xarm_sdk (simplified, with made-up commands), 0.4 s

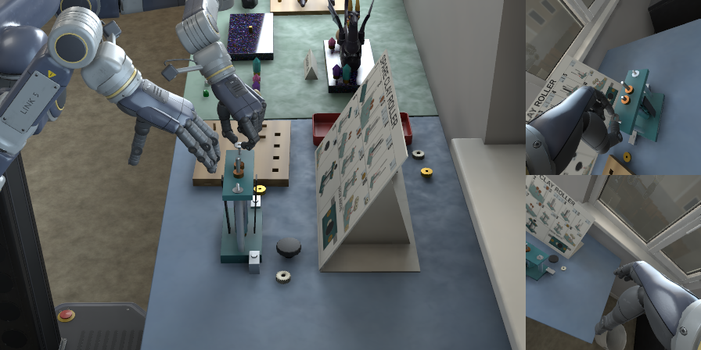R 361 -471 386, 0 0 -100, 100 0 0, 96, tips 15 -12 123, 21 106 124, 4 106 125, -13 107 122, -28 104 102. L 442 -117 180, 4 -2 -100, -71 70 -4, 6, tips 17 -31 107, 18 -61 109, 6 -44 65, -10 -42 57, -22 -41 52. Base. Camera 531 -1569 1100, -3 83 -56, 100 1 -3
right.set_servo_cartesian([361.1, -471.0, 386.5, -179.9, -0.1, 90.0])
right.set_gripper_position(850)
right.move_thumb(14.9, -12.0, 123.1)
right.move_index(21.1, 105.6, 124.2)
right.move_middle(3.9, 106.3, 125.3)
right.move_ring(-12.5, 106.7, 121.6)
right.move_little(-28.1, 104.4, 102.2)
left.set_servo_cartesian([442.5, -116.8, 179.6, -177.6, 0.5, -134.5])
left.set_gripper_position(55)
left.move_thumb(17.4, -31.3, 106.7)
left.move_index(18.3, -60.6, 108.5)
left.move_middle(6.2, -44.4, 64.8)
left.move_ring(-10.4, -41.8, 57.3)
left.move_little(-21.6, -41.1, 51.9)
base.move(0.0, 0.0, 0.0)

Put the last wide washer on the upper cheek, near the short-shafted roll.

left.set_servo_cartesian([443.8, -115.7, 173.2, -177.6, 0.5, -134.5])
left.set_gripper_position(0)
left.move_thumb(17.4, -33.3, 105.1)
left.move_index(19.2, -55.8, 105.5)
left.move_middle(6.3, -44.5, 64.8)
left.move_ring(-10.6, -42.1, 57.0)
left.move_little(-21.2, -41.1, 51.8)
